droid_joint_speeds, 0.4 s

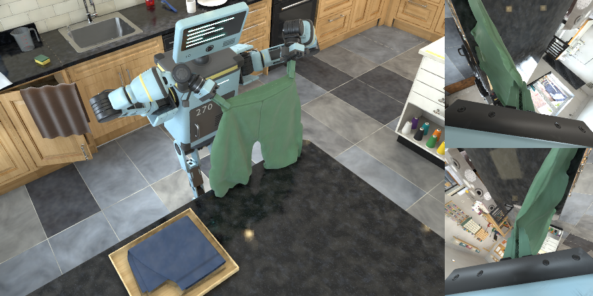R joints 151 54 -97 121 -70 60 -27, 381 -126 1388, 57 52 -64, -75 0 -67, 3. L joints 117 63 -57 119 -74 79 -37, 384 203 1387, 56 -55 -63, 74 -1 67, 3. Torso joints 511. Base. Camera 1294 -764 2229, -60 40 -69, 59 81 -4

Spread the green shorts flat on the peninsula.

[-0.03, -0.16, 0.37, -0.39, 0.05, 0.33, -0.14, 0.97, 0.29, -0.27, 0.08, -0.39, -0.01, 0.27, -0.09, 1.00, -0.001, 0.000, 0.000, 0.000]
